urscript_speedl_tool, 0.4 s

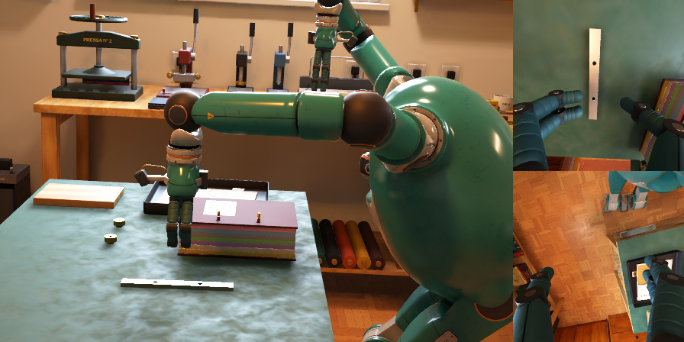R 189 257 1961, 0 100 0, -21 0 -98, 126, tips 0 -75 146, 12 74 147, -12 74 147. L -110 456 1235, 0 100 0, -1 0 100, 49, tips 0 38 138, 12 -27 131, -12 -28 131. Base. Camera 538, 1 25 97, 100 -5 0

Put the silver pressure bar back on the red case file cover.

speedl(in_tool([0.000, 0.000, 0.000, 0.00, 0.00, 0.00]), a=5) # right
rq_move(0) # right
set_thumb([0.000, 0.000, 0.000]) # right
set_index([0.000, 0.000, 0.000]) # right
set_middle([0.000, 0.000, 0.000]) # right
speedl(in_tool([0.008, -0.020, 0.108, 0.00, 0.00, 0.00]), a=5) # left
rq_move(179) # left
set_thumb([0.000, -0.010, -0.001]) # left
set_index([0.000, 0.011, -0.002]) # left
set_middle([0.000, 0.010, -0.002]) # left
set_base([0.000, 0.000, 0.000])
